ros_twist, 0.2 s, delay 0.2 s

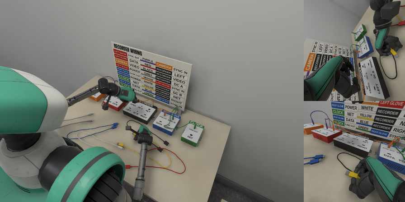R 457 -12 -2, -7 49 -87, 99 15 1, 4, tips 17 33 107, 18 60 108, 7 43 74, -10 40 66, -21 39 60. L 538 67 184, 43 20 -88, -40 92 1, 9, tips 18 -30 106, 18 -65 108, 6 -43 74, -10 -40 66, -21 -39 60. Base. Camera -32 -414 917, 61 36 -70, 50 -87 -1

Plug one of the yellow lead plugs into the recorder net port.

right_twist: {linear: {x: 0.002, y: 0.000, z: 0.004}, angular: {x: 0.00, y: 0.00, z: 0.00}}
right_gripper: {position: 0.000}
right_thumb: {thumb_x: 0.006, thumb_y: 0.010, thumb_z: -0.004}
right_index: {index_x: 0.001, index_y: -0.007, index_z: -0.005}
right_middle: {middle_x: 0.000, middle_y: 0.000, middle_z: -0.008}
right_ring: {ring_x: 0.000, ring_y: 0.000, ring_z: -0.008}
right_little: {little_x: 0.005, little_y: 0.000, little_z: -0.007}
left_twist: {linear: {x: 0.000, y: 0.000, z: 0.000}, angular: {x: 0.00, y: 0.00, z: 0.00}}
left_gripper: {position: 0.009}
left_thumb: {thumb_x: 0.000, thumb_y: 0.000, thumb_z: 0.000}
left_index: {index_x: 0.000, index_y: 0.000, index_z: 0.000}
left_middle: {middle_x: 0.000, middle_y: 0.000, middle_z: 0.000}
left_ring: {ring_x: 0.000, ring_y: 0.000, ring_z: 0.000}
left_little: {little_x: 0.000, little_y: 0.000, little_z: 0.000}
cmd_vel: {linear: {x: 0.000, y: 0.000}, angular: {z: 0.00}}
